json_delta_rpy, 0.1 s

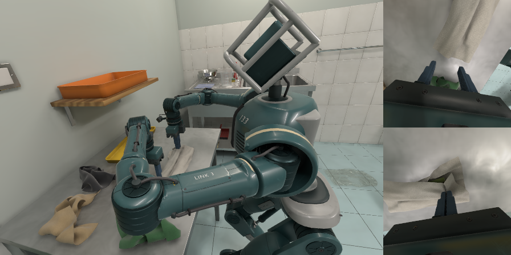R 428 -87 888, 0 1 -100, -1 -100 -1, 2. L 449 149 898, 0 0 -100, -100 -1 0, 54. Base. Camera 121 606 1330, 28 -86 -42, -96 -26 -10

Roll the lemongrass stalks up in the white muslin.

{"right": {"grip": 0.03}, "left": {"position": {"x": 1.5, "y": -0.6, "z": -0.3}, "rotation": {"roll": 0.0, "pitch": 0.0, "yaw": 1.9}, "grip": 0.47}}
